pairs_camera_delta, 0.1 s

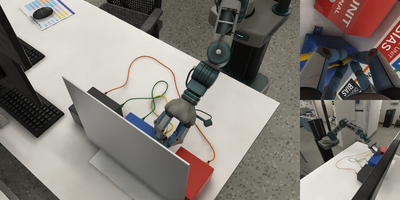R 39 139 987, -53 84 10, -57 -26 -78, 16, tips 0 -21 159, 14 0 158, 0 13 158, -20 0 157. Camera 994, -4 -59 -81

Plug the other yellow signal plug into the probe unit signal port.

position x=-2 y=-1 z=+1 rotation rx=+0.0 ry=+0.0 rz=+0.1 grip=-15 thumb thumb_x=+0 thumb_y=+2 thumb_z=-1 index index_x=-3 index_y=+0 index_z=+0 middle middle_x=+0 middle_y=-6 middle_z=+0 ring ring_x=-1 ring_y=+0 ring_z=+0
